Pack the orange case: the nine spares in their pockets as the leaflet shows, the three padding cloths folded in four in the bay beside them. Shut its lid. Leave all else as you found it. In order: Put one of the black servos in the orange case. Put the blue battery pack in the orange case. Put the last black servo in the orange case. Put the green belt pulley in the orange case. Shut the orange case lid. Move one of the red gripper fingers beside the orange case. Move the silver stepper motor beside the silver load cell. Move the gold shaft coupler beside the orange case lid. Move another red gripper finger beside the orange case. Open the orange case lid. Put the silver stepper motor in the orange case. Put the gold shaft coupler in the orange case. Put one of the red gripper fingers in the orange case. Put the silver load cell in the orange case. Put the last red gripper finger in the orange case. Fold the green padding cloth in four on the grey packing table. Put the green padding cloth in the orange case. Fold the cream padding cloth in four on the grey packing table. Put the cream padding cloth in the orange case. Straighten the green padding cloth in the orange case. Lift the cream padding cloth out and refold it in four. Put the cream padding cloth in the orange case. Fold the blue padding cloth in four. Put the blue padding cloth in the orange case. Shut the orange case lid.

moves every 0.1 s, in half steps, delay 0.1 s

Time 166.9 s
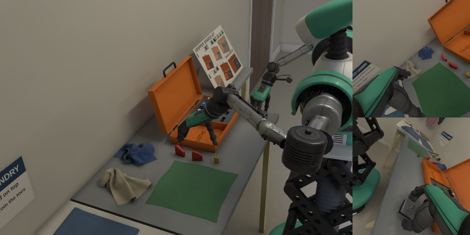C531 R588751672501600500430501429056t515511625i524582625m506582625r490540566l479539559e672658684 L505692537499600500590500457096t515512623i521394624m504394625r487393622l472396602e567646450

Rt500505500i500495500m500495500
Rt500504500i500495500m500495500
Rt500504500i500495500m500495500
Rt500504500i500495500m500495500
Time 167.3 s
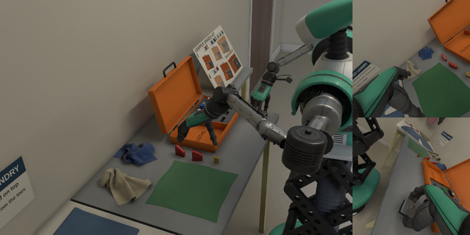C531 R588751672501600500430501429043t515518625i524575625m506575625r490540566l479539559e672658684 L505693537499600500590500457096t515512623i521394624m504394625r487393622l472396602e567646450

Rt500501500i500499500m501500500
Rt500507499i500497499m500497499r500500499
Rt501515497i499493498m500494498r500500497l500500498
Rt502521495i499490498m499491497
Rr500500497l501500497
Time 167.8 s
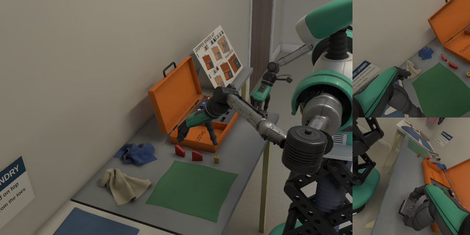C531 R588751672501600500430501429038t515520624i524573625m506573625r490540564l479539558e672658684 L505693537499600500590500457096t515512623i521394624m504394625r487393622l472396602e567646450

Rt502520495i499489498m500490497r500500497
Rl501501498
Rr500500497l500500498
Rl500500498
Rr499500497l500500498
hold
R501496498r500501498l500501498
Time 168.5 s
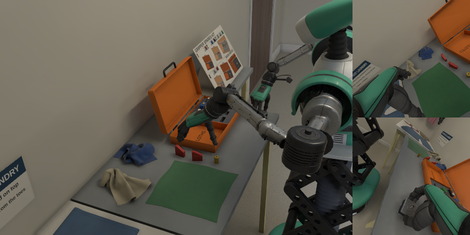C531 R588751672501600500430501429037t515521624i524573625m507573625r490540559l479540554e672658684 L505692537499600500590500457096t515512623i521394624m504394625r487393622l472396602e567646450

R501488498
R500476500
R500460500r499501499l500501499
R499448502
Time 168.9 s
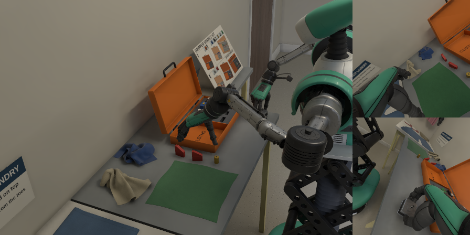C531 R588748672501600500430501429037t515521624i524573625m507573625r491541557l479541552e673656684 L505693537499600500590500457096t515512623i521394624m504394625r487393622l472396602e567646450

R493442502498498499500
R479446503498496499500r500501499
R461458506498492499500
R440472510498488499500
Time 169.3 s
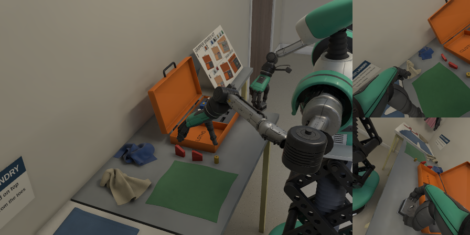C531 R586738673501600500431501428037t515521624i524573625m507573625r490542556l478542551e674652684 L505692537499600500590501457096t515512623i521394624m504394625r487393622l472396602e567646450

R422486515498486499500
R411492516498484499500e424600504
R405496517500482500500e405590499
R403496516500482500500e394574492
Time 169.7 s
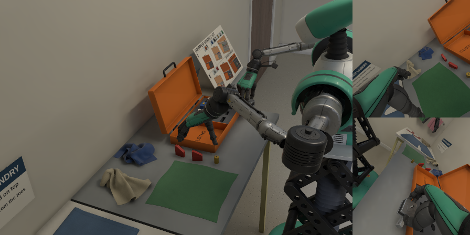C531 R570736676502600498439500421037t515521624i524573625m507573625r490542556l478542551e664669685 L505692537499600500590501457096t515512623i521394624m504394625r487393622l472396602e567646450

R405498514498482499500e387558486
R403496516498482499500
R403498516499482502500
R410502514499484502500
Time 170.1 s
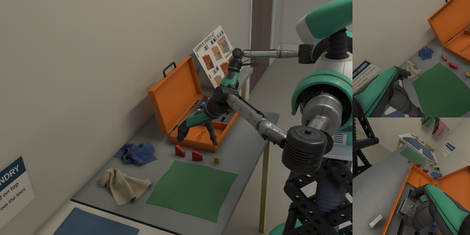C531 R551736679504600496450499414037t515521624i524573625m507573625r490542556l478542551e641681683 L505692537499600500590501457096t515512623i521394624m504394625r487393622l472396602e567646450

R422508513500488500500
R438514508502490501500
R458518507502494501500
R475520505
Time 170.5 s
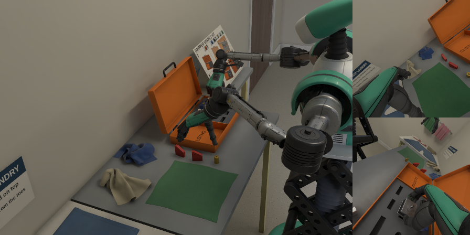C531 R536738681504600496458498409037t515521624i524573625m507573625r490542556l478542551e618682676 L505693537499600500590500457096t515512623i521394624m504394625r487393622l472396602e567646450

R485514506
R493508502
R497502500
hold
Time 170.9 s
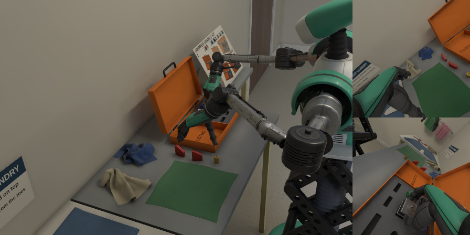C531 R533741682504600496458498409037t515521624i524573625m507573625r490542556l478542551e612682673 L505693537499600500590500457096t515512623i521394624m504394625r487393622l472396602e567646450

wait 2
R500498500502500501500
R500500500
R500504500503500503500
R498506499503498505500
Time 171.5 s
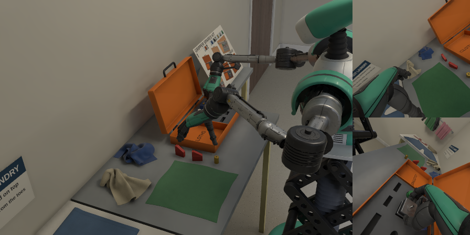C531 R533741682503600497458498409037t515521624i524573625m507573625r490542556l478542551e612682673 L505693537499600500590500457096t515512623i521394624m504394625r487393622l472396602e567646450

R498508499503498505500
R498508499
R500510500502500501500
R500510500
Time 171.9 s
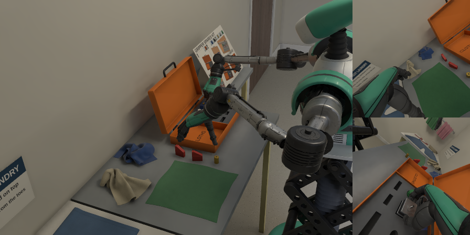C531 R532743682500600499458499409037t515521624i524573625m507573625r490542556l478542551e613683673 L505693537499600500590500457096t515512623i521394624m504394625r487393622l472396602e567646450

R500510500
R500510500
R501510498
R501510498
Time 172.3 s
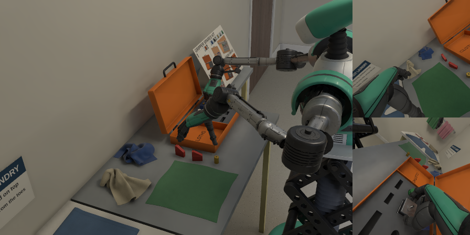C531 R532746682500600499459499409037t515521624i524573625m507573625r490542556l478542551e613684672 L505693537499600500590500457096t515512623i521394624m504394625r487393622l472396602e567646450

R500508500
R500506500
R500504500
hold
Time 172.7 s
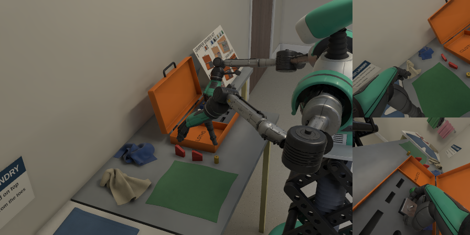C531 R533748682500600499459499409037t515521624i524573625m507573625r490542556l478542551e612684672 L505693537499600500590500457096t515512623i521394624m504394625r487393622l472396602e567646450

R500498500
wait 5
Rt501519496m499491498r500501500
R500500500t501509498i500495499m499495499
Rt500499500i500501500m501500500r500499500
Rm500501500r500499500
Rt500499500i500502500m500502500
Rt500498500i500502500m500502500
Rt500497500i500503500m500503500
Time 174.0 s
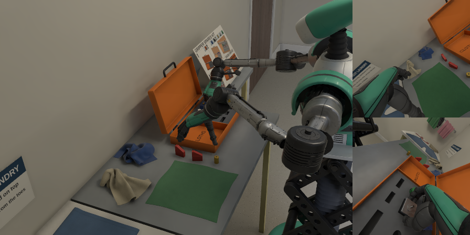C531 R532748682500600499459499409042t516518624i524575625m507575625r490542556l478542551e612684672 L505693537499600500590500457096t515512623i521394624m504394625r487393622l472396602e567646450

Rt500496500i500504500m500503500
Rt500496500i500503500
hold
Rt500499500
hold
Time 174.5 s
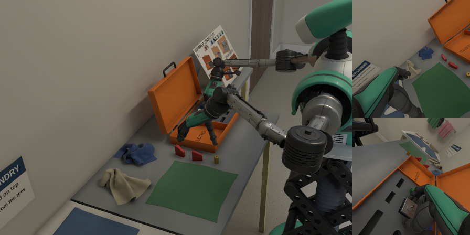C531 R532748682500600499459499409049t515515624i524579625m507578625r490542556l478542551e612684672 L505693537499600500590500457096t515512623i521394624m504394625r487393622l472396602e567646450

Rt500501500
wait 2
R500492500
R501482498
R501468498r500499502l500499501
R501460496500502500500t500503500i500497500m500497500r500498510l501497508
R500454484500506500500t500505500i500495500m500495500
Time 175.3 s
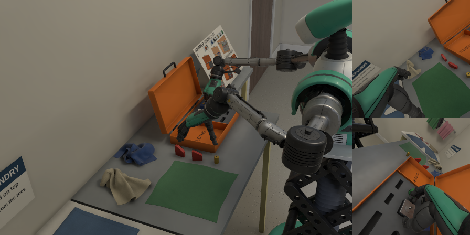C531 R533745682500600499459499409048t515515624i524579625m507578625r490542557l478541551e613684673 L505693537499600500590500457096t515512623i521394624m504394625r487393622l472396602e567646450

R500458469500510500500
R498470449500518500500t500504500i500495500m500496500
R497484432500522500500t500501500i499499500m500499500
R496492418498526499500t500508499i499496499m500496499r500501499l500501499
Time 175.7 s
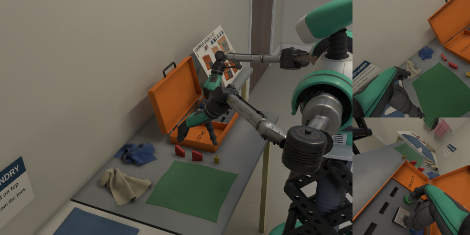C531 R532737676500600500452500412039t516520624i524573625m507573625r490540566l479539559e619684676 L505693537499600500590500457096t515512623i521394624m504394625r487393622l472396602e567646450

R494496411498528499500t499500500i500499500m500499500r500501500l500501500
R493498408499530502500t500506499i500496499m500496499r500500499e529510506
R495500407499530502500t500498501i500501501m500501501r500500501l500500501
R496500408499530502500
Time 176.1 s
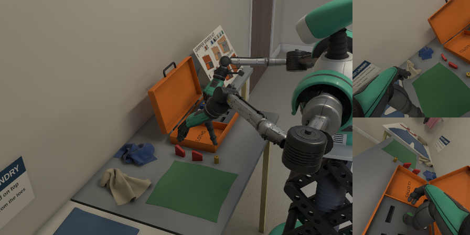C531 R530736659500600500436500423032t515523624i524571625m507570625r490541566l479539559e626687677 L505693537500600500590500457096t515512623i521394624m504394625r487393622l472396602e567646450

R495500407498530499500
R493498408498530499500t500499500
R493500408500530500500
R493498408499530502500
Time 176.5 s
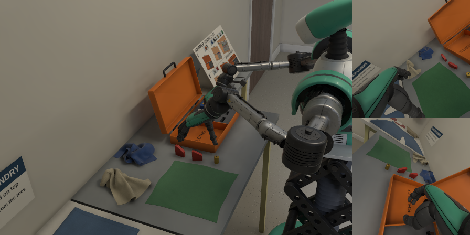C531 R529736640501600500422501438035t515522625i523572626m507571626r490540566l479539560e627689676 L505692537499600500590500457096t515512623i521394624m504394625r487393622l472396602e567646450

R496500408499530502500
R495498410500530500500
R495500407500530500500
R493498408500530500500
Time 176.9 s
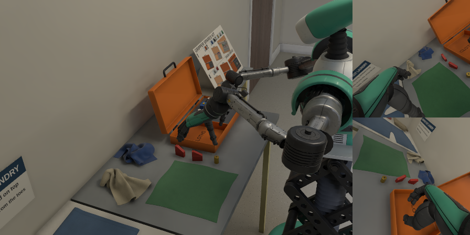C531 R528736622500600500411500455035t515522624i523572626m507571626r490540566l479539560e623694671 L505692537499600500590500457096t515512623i521394624m504394625r487393622l472396602e567646450

R493500408498530499500
R495500410498530499500
R495502410500528500500
R496508421500526500500
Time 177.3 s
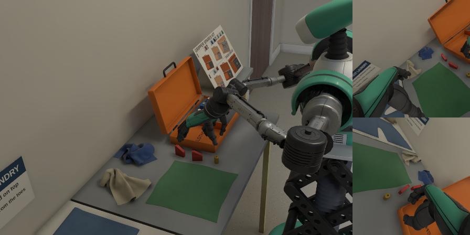C531 R526736603501600500403501475035t515522624i523572626m507571626r490540566l479539560e615700662 L505693537499600500590500457096t515512623i521394624m504394625r487393622l472396602e567646450

R496514434500522500500e469516450
R497522451500514500500
R496524468502508501500
R498524483500504500500
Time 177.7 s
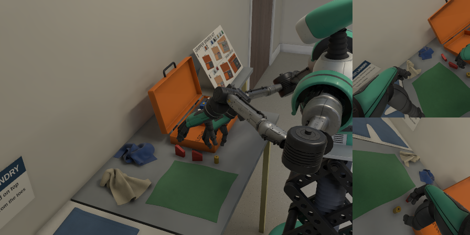C531 R525738589501600500401501490035t515522624i523572626m507571626r490540566l479539560e609704651 L505692536499600500590501457096t515512623i521394624m504394625r487393622l472396602e567646450

R501518493
R501510498
hold
hold
